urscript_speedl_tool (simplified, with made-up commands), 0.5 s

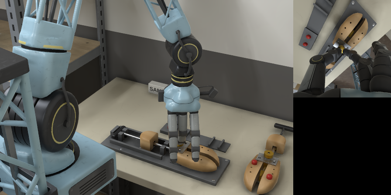R 92 705 1011, 0 100 -1, 7 -1 -100, 2, tips 0 -14 176, 30 97 176, 0 12 179, -30 98 175. Camera 795, 0 49 87, 100 1 0

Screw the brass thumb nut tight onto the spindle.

speedl(in_tool([-0.003, -0.002, 0.000, 0.01, 0.00, 1.96]), a=5)
rq_move(255)
set_thumb([0.000, 0.000, 0.000])
set_index([0.000, 0.000, 0.000])
set_middle([0.000, 0.000, 0.000])
set_ring([0.000, 0.000, 0.000])
